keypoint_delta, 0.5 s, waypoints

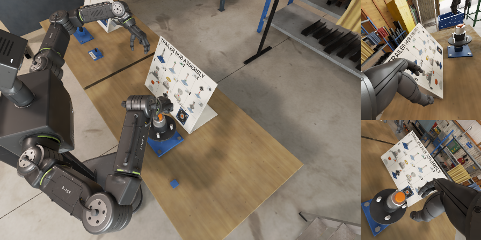R -95 672 456, 0 100 0, 48 0 88, 43, tips 13 12 105, 20 68 105, 6 68 105, -8 34 56, -18 33 50. L -234 715 880, -11 94 -33, -95 0 32, 62, tips 12 -2 104, 20 -77 106, 6 -77 106, -8 -34 55, -18 -33 50. Base. Camera 936, -3 84 54, 100 3 0

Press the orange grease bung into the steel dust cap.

R509474403500500503496500495t500500500i500500500m500500500r500500500l500500499 L500500500497501501505501498t500500500i500500500m500500500r500500500l500500500 B500500500
